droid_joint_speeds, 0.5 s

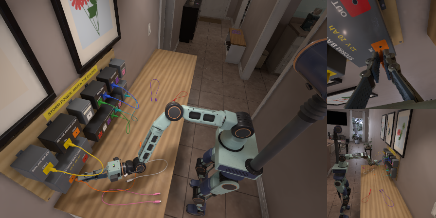R joints -4 80 37 81 159 60 69, 745 408 159, 85 53 6, 0 11 -99, 10. Torso joints 443. Base. Camera 335 625 992, 13 -69 -71, -97 -25 7

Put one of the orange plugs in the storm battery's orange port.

[-0.01, 0.03, 0.00, -0.13, -0.03, -0.09, 0.04, 1.00, 0.000, -0.001, 0.000, 0.001]
